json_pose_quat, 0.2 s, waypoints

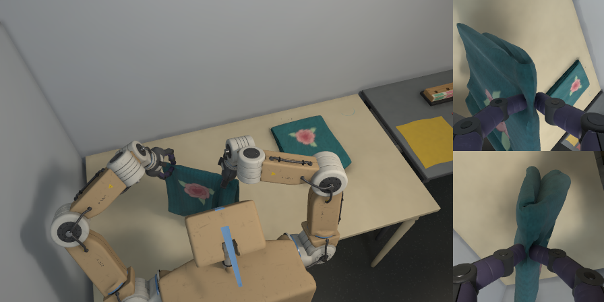R 302 -67 417, 27 14 -95, -84 52 -16, 0, tips 0 -10 143, 0 7 144. L 401 89 417, 33 -42 -84, 70 -49 52, 3, tips 0 11 144, 0 -8 143. Base. Camera -322 85 1409, 59 -15 -80, -28 -96 -3
{"right": {"position": [0.302, -0.067, 0.417], "rotation": [0.153, -0.491, 0.858, -0.008], "gripper": 0.000, "thumb": [0.000, -0.010, 0.143], "index": [0.000, 0.007, 0.144]}, "left": {"position": [0.401, 0.089, 0.417], "rotation": [0.273, 0.862, 0.423, 0.057], "gripper": 0.003, "thumb": [0.000, 0.011, 0.144], "index": [0.000, -0.008, 0.143]}, "base": [0.000, 0.000, 0.000]}

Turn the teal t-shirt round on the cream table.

{"right": {"position": [0.310, -0.074, 0.418], "rotation": [0.178, -0.533, 0.826, -0.031], "thumb": [0.000, 0.012, 0.130], "index": [0.000, -0.024, 0.122]}, "left": {"position": [0.394, 0.091, 0.418], "rotation": [0.283, 0.840, 0.459, 0.056], "gripper": 0.000, "thumb": [0.000, -0.012, 0.131], "index": [0.000, 0.025, 0.122]}}
